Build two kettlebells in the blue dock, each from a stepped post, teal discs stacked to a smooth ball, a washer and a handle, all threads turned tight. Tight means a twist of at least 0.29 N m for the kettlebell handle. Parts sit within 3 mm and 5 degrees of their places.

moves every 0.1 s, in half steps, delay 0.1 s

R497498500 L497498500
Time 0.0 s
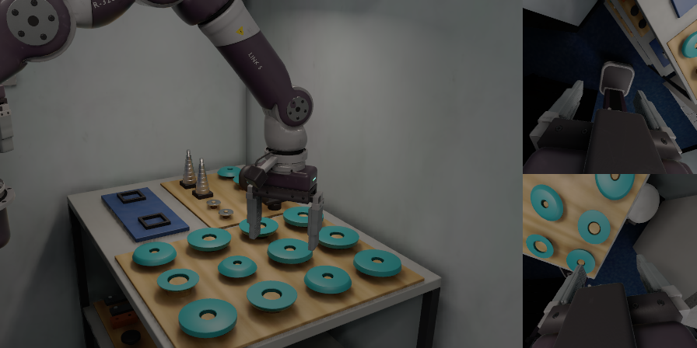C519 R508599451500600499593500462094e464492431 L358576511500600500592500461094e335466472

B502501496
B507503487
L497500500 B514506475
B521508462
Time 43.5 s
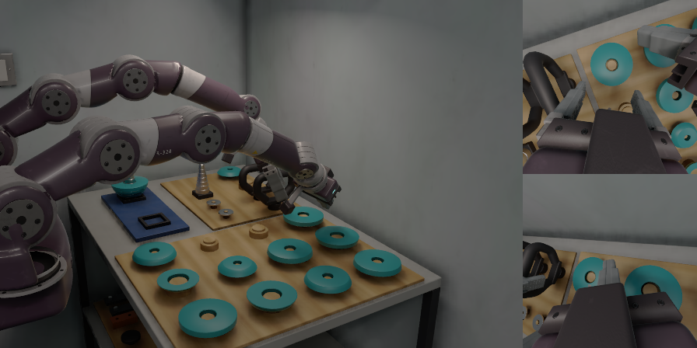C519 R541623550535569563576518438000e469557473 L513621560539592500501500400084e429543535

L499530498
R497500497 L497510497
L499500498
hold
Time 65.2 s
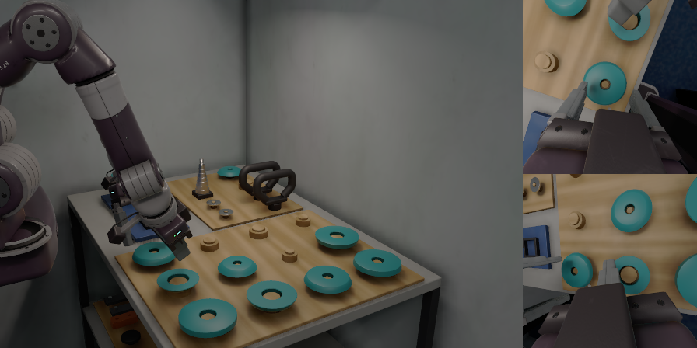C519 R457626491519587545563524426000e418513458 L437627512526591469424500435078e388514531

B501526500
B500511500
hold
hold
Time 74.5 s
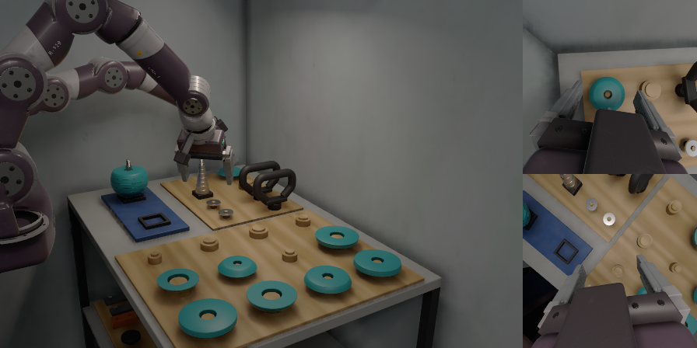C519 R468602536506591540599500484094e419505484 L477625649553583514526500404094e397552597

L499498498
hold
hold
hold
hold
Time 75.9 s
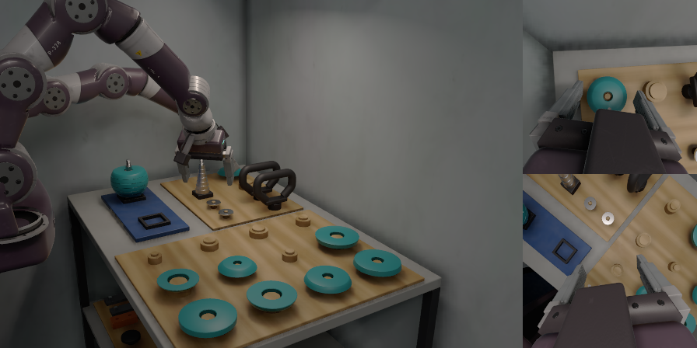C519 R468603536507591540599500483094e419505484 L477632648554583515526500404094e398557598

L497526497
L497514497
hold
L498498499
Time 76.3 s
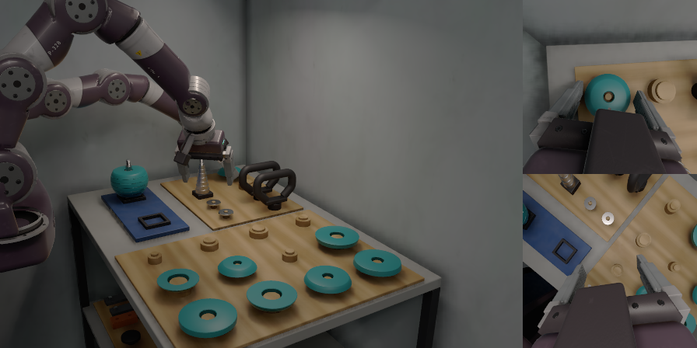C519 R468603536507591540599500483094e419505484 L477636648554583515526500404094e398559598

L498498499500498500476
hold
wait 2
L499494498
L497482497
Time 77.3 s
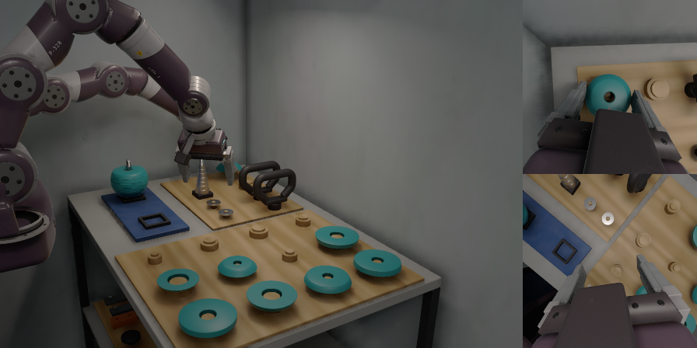C519 R468603536507591540599500483094e419505484 L475630647554583515527500404082e397551597

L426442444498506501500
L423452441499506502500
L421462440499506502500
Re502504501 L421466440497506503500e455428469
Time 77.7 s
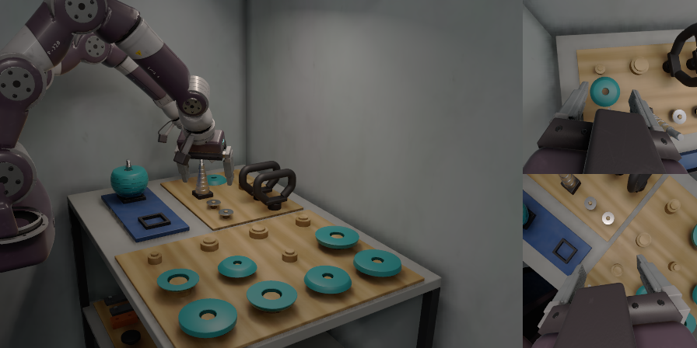C519 R468603535507591540599500483094e419505484 L461618636555582514523501403069e387529590

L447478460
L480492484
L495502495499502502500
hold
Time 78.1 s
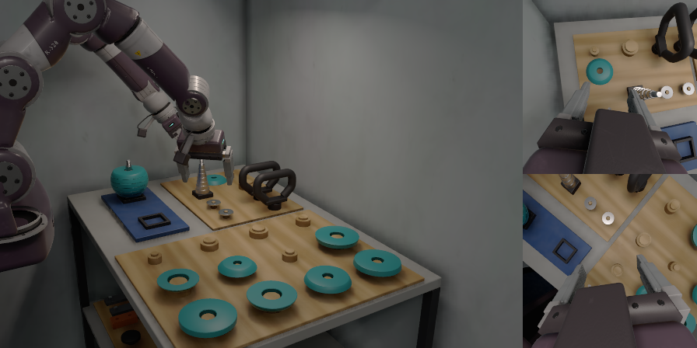C519 R468603535507591540599500483094e419505484 L450613628555583512521500402070e381519586

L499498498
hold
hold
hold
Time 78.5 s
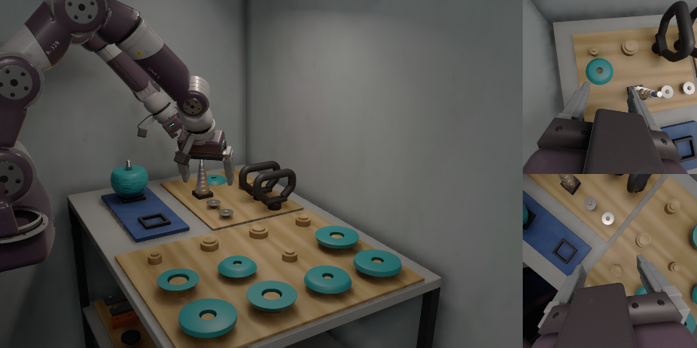C519 R468603536507591540599500483094e419505484 L450613628555583512520500402070e381519586

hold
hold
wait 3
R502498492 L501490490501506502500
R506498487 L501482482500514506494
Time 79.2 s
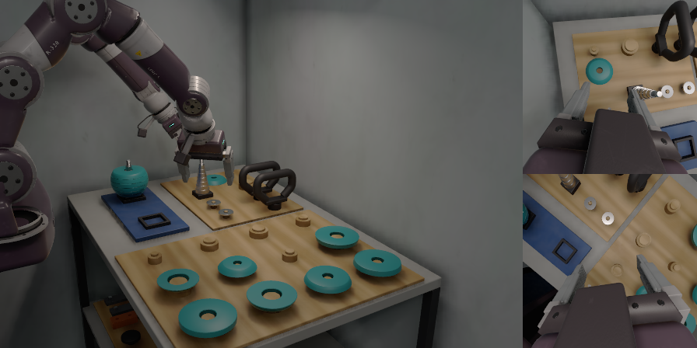C519 R468603535507591540599500483094e419505484 L450613628554583511520500402070e381519586

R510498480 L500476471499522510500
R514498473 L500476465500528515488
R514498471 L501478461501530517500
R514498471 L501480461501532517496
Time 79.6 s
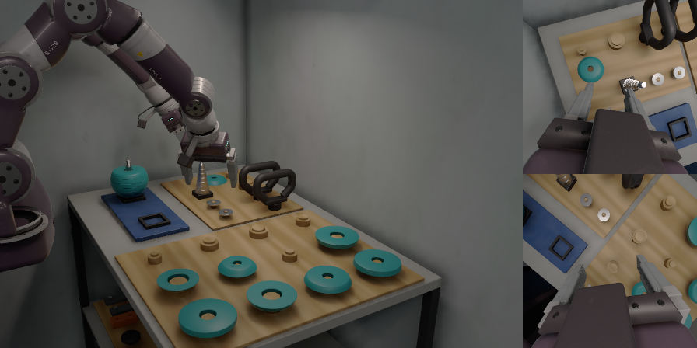C519 R471603531507591540599500483094e420505483 L450609622548588503502502400058e381517584

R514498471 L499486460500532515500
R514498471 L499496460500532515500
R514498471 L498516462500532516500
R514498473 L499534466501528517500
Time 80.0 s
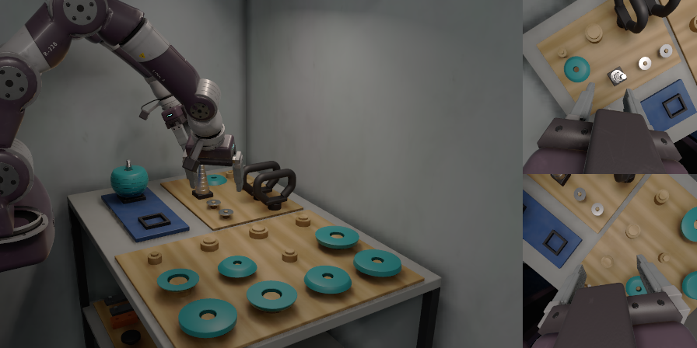C519 R474602525507591540599500483094e422505480 L450607613537593494478502402054e383516581

R509498484 L500544477501520511500
R504498493 L499542487
R499498498 L497526495500502500500
hold
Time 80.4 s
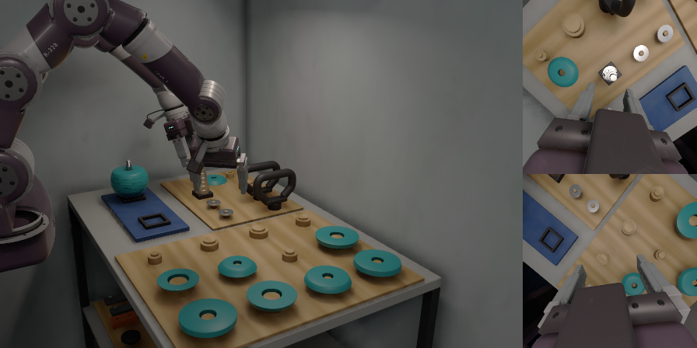C519 R476602522507591540599500483094e423506479 L450616609529595490467500406054e388521582

L496498499500500500500
R499498498
hold
hold
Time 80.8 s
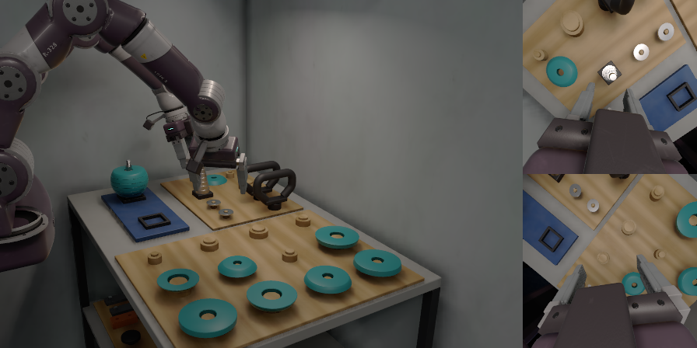C519 R476602522507591540599500483094e423505478 L450617609529595490467500406054e388521582

hold
L512514495
L526530491
L530542488
L526546489
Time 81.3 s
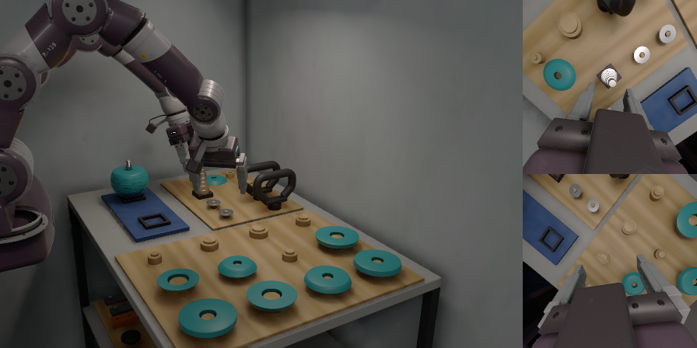C519 R476602522507591540599500483094e423505479 L454621608529595490467500406054e392526582

L515542492
L503534497
L498518499
L498506499
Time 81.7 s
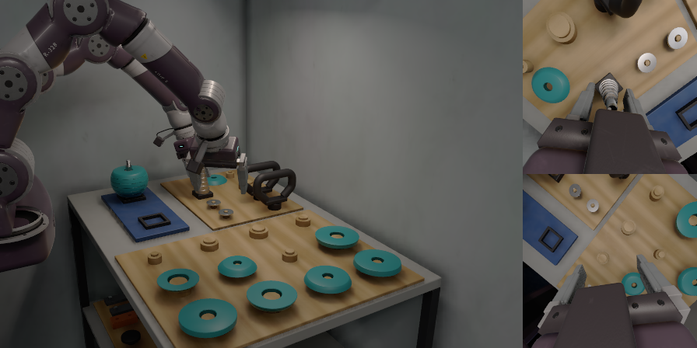C519 R476602522507591540599500483094e423505478 L457630607529595490467500406054e395531583

hold
L498498499500500500466
hold
hold
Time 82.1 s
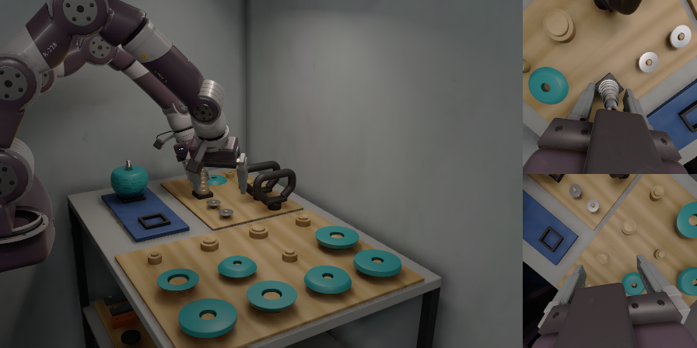C519 R476602522507591540599500483094e423505479 L457630607529595490467500406032e395531583

hold
L499496498
L497482497
L496466491
L493452465
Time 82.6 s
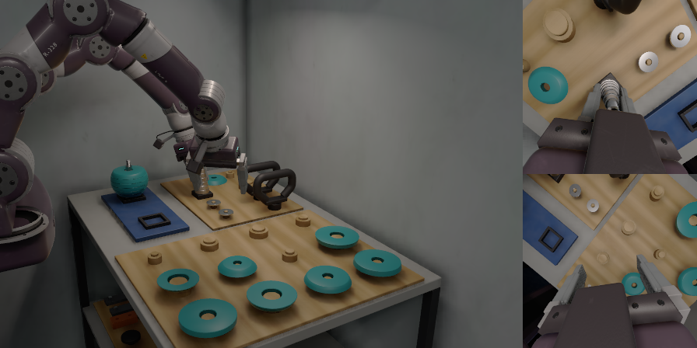C519 R476602522507591540599500483094e423505478 L457630607528595490467500406032e395531583

L486446434
L481456412
L480470403
L479484398
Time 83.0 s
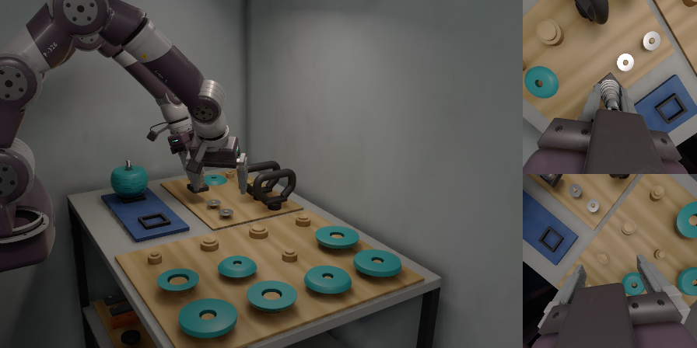C519 R476602522507591540599500483094e423505478 L454620592529595491467501406032e390518572

L479488398
L477494398
L477496398498502499500
L480500401
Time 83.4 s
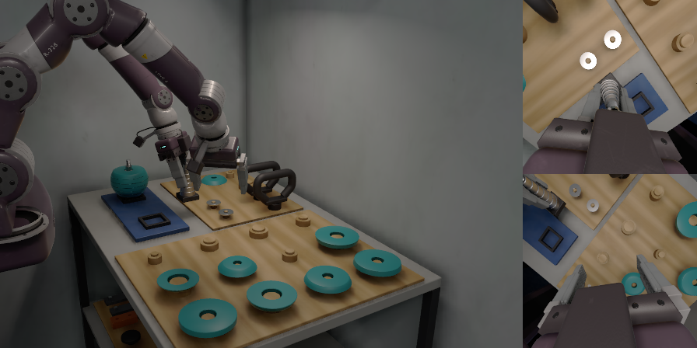C519 R476602522507591540599500483094e423505479 L449620570529595490467501406032e388513560

L482502410
L484506433
L489506457
L495504482
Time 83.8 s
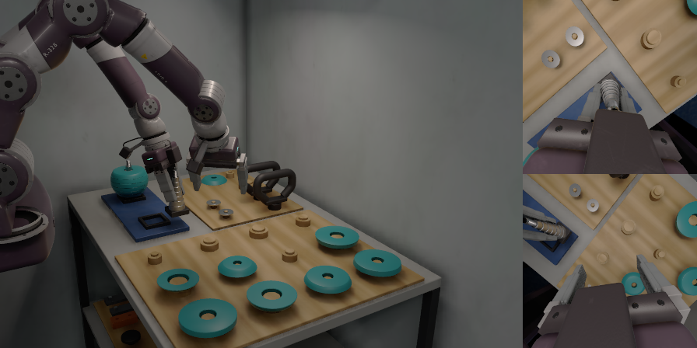C519 R476602521507591540599500483094e423505479 L446622553529595490466500406032e387512553

L497498495
hold
hold
hold
hold
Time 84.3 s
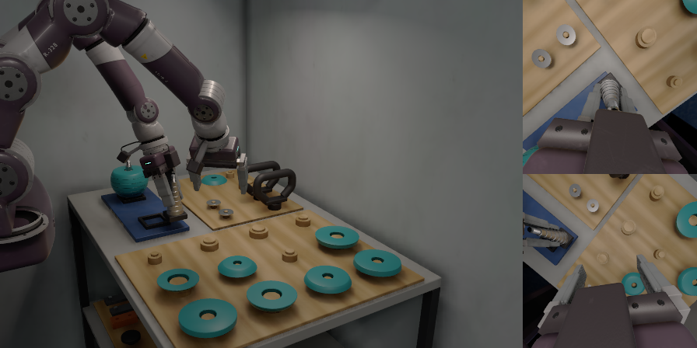C519 R476602522507591540599500483094e423505479 L446622552529595489466500406032e388512552

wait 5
L481496507501500502500
L465496513504500507500
L446498520505500512500
L435500523506498516500
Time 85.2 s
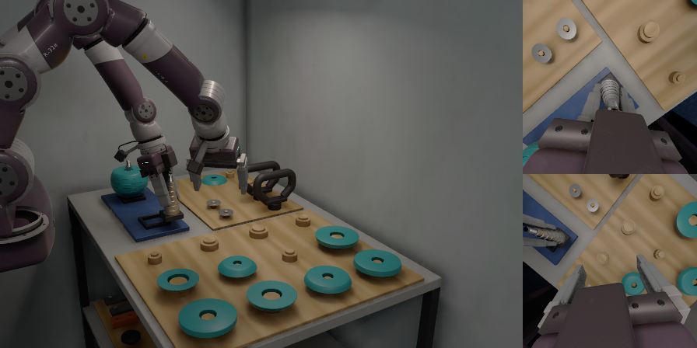C519 R476602522507591540599500483094e423505479 L442623554525596491466501406032e386511553

L447504518504498514500
L468508512504500507500
L484508504
L494502500499500502500
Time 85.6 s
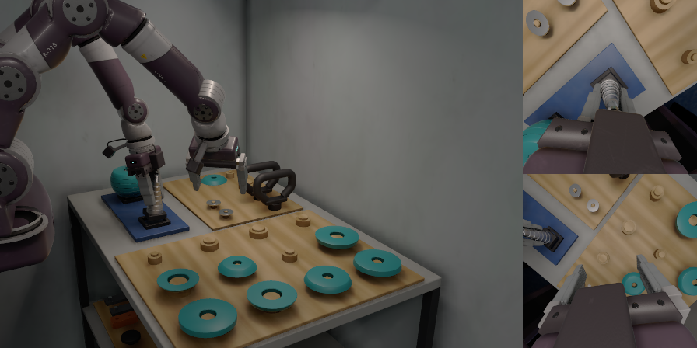C519 R476602522507591540599500483094e423505479 L433625557517598495466501406032e385510554

L501498496
L507496496
L505496497501500496500
L498498499500500494500
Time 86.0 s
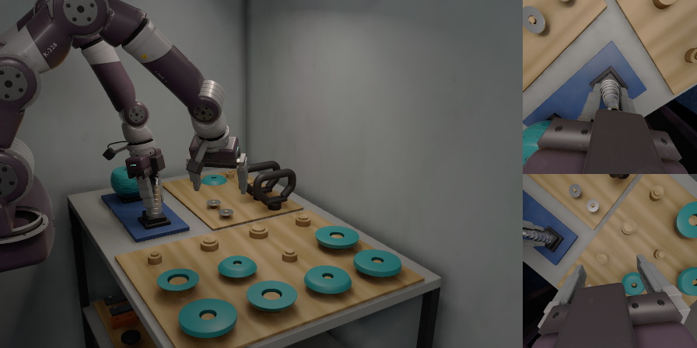C519 R476602522507591540599500483094e423505479 L433626557516599494466500406032e386511554

L496500501495500488500
L493502504494500486500
L493500504
L495496503501498496500
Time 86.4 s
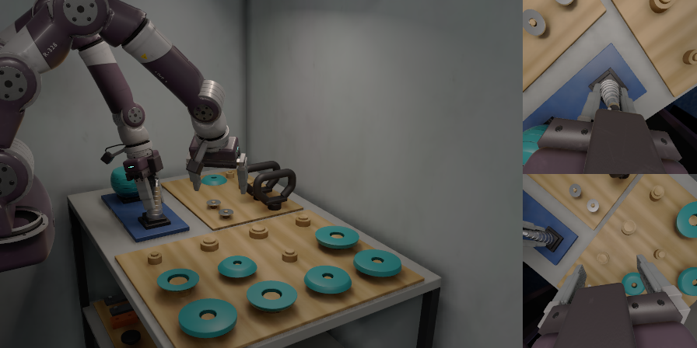C519 R476602522507591540599500483094e423506479 L433627557523597491466500406032e385512555

hold
hold
L493500502497500495500
L491512504496500491516e490512507
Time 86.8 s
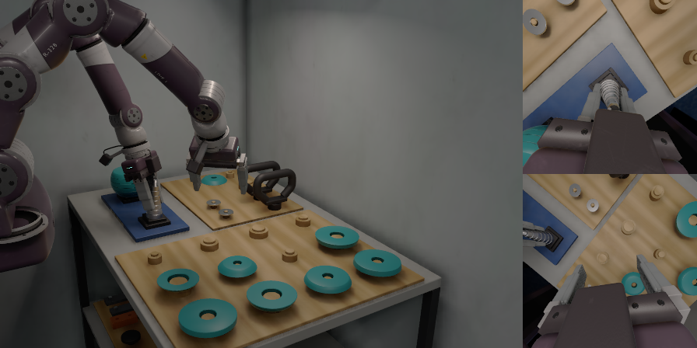C519 R476602521507591540599500483094e423506479 L433627557525597491467500406032e384512555

Re500500500 L491510504e493510504
hold
hold
L496496499
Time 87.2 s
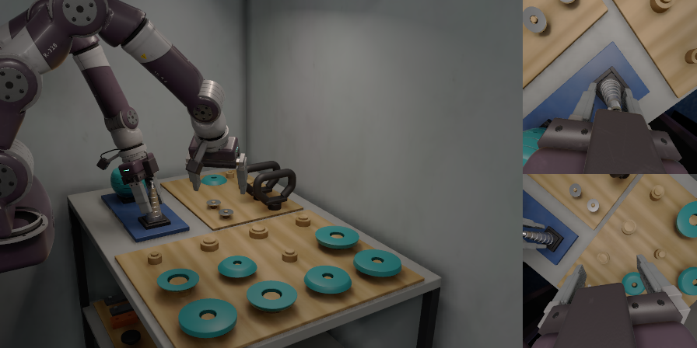C519 R476602522507591540599500483094e423506479 L432629557529595490467500406048e382514556

L498476499
L498454499
L499428504501498498500
L504406509501494498500
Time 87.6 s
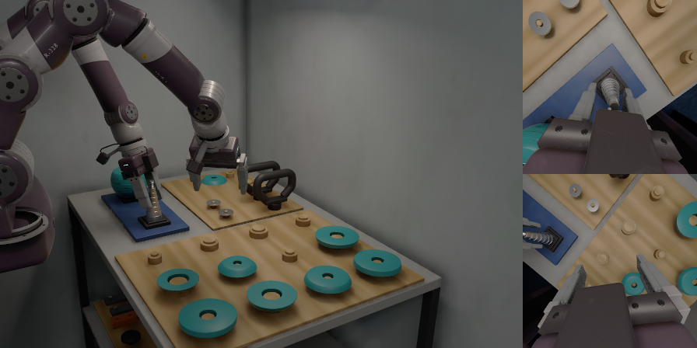C519 R476602522507591540599500483094e423506479 L432622557529595490467500406048e378507555

L509404526500486500500
L517416544500478500505
L523446558501470498500
L525476565501464498506
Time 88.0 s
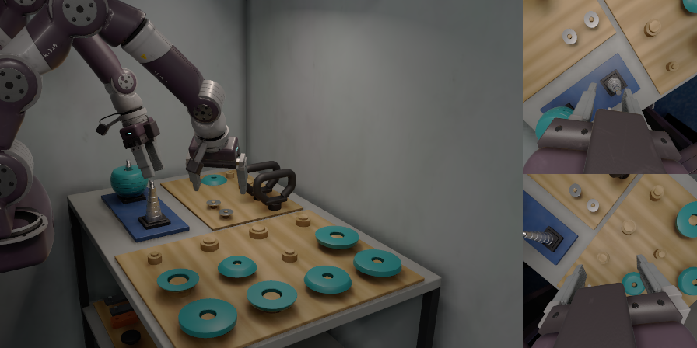C519 R476602521507591540599500483094e423506479 L434603564531595494479501402053e369500555

L529498568502462499500
L526512570502462499507
L526520570503464497500
L524524569503464497506
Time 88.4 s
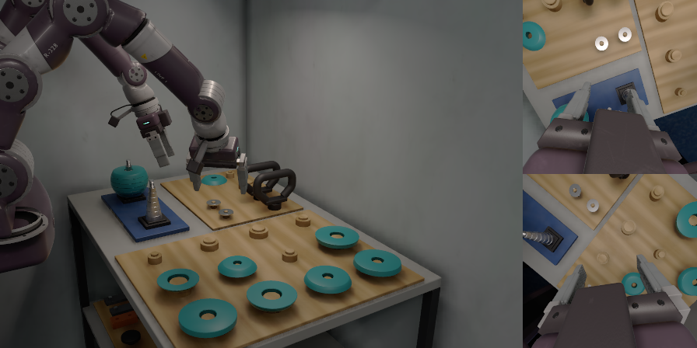C519 R476602522507591540599500483094e423506479 L440603577532595502503501400067e373502559

L524528569501462496500
L524528569501462496507
L524530569503462497500
L524530569503462497507
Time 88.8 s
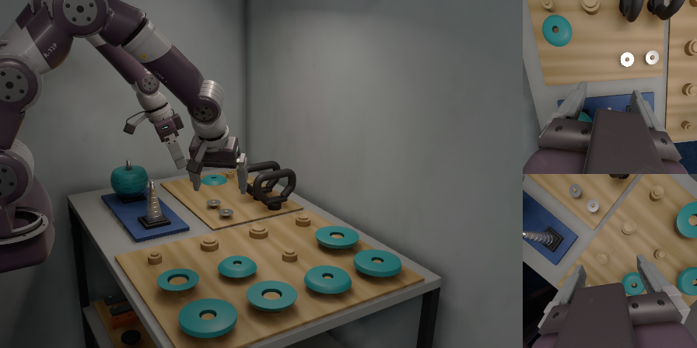C519 R476602522507591540599500483094e423505479 L446609592532594512530501405080e381508565

L524530569503462497500
L524528569503464497507
L524528569503464497500
L524526569503462497500
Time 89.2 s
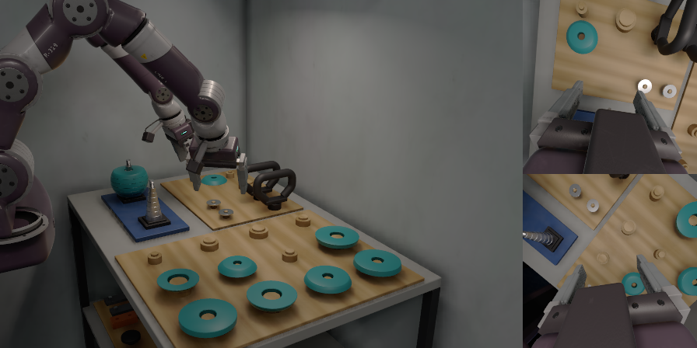C519 R476602522507591540599500483094e423505479 L451616607529593521555502416094e389516571

L524526569503462497500
L522524569504462495500
L522522569504464495500
L523522567503464497500
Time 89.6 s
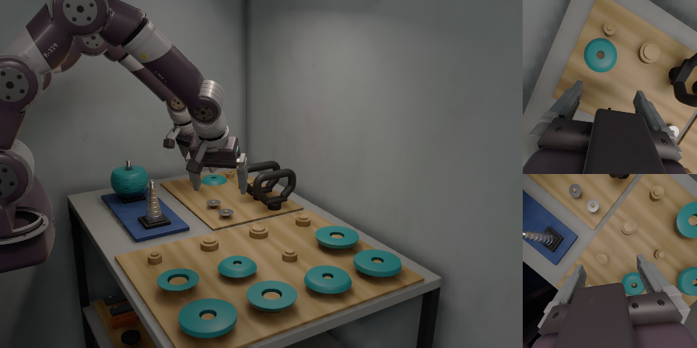C519 R476602522507591540599500483094e423505478 L457622622524592530576501435094e395526578

L523520567503464497500
L521518564503464497500
L518514553503470497500
L512510539502480499500
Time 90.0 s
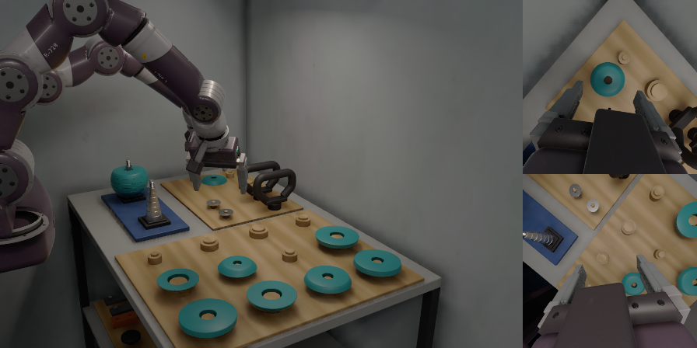C519 R476602522507591540599500483094e423505478 L463627638515592537592501460094e402542585

L505502520502490499500
hold
hold
hold
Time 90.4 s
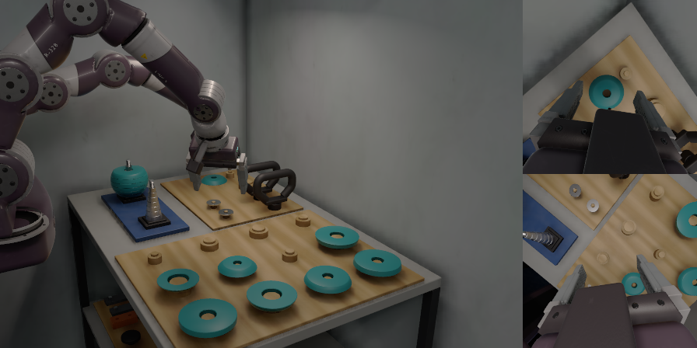C519 R476602522507591540599500483094e423505478 L464628641513591538594500466094e403545586

hold
L498516501
L497534503
L497542503
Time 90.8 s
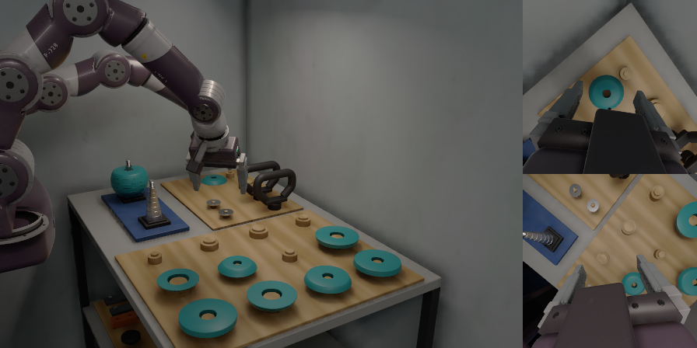C519 R476602522507591540599500483094e423505478 L464629641514591539594500466094e403546586

L498538501
L498530499
L498520499
hold
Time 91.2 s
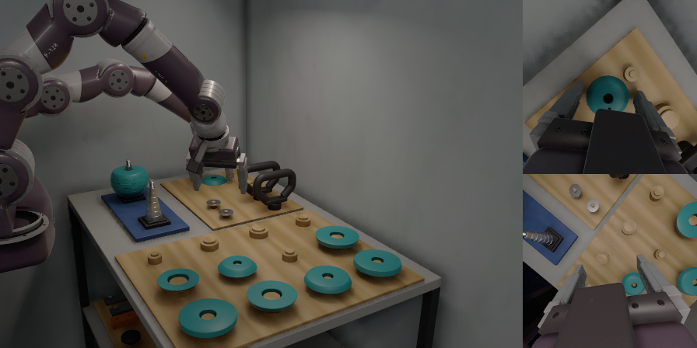C519 R476602522507591540599500483094e423505478 L464638642513591538594500466094e404552587

L498504499
hold
hold
L498506499
L498508499499500502500
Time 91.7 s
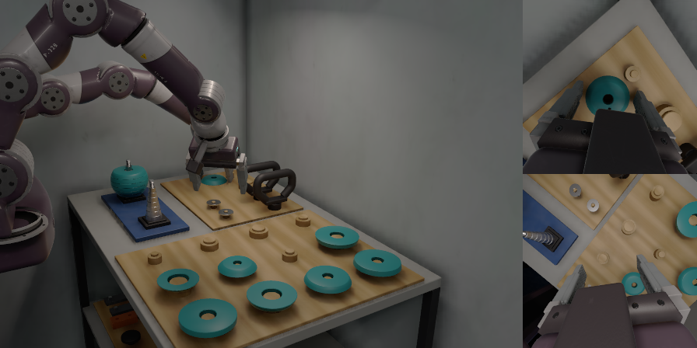C519 R476602522507591540599500483094e423505479 L464638642513591539594501466094e405553587

hold
L498508499499500502500
hold
L496508499501500502467
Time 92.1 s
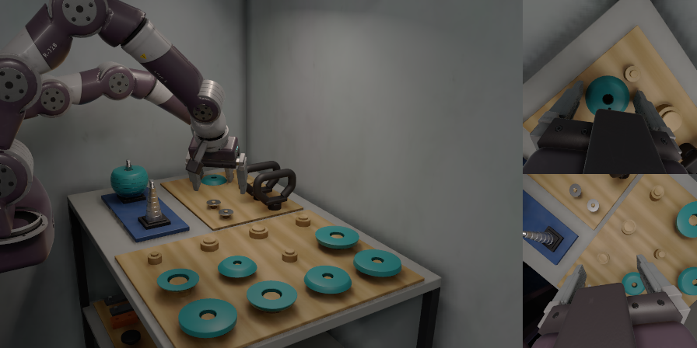C519 R476602522507591540599500483094e423506479 L464638642513591539594501466093e405554587

hold
hold
hold
hold
